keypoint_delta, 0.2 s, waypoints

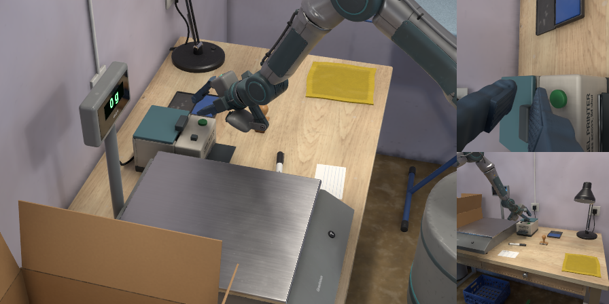R -62 1109 1572, -61 62 50, 47 79 -40, 20. Camera 1268, 0 62 78, 100 0 0

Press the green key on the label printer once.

R499500500501500500501500500
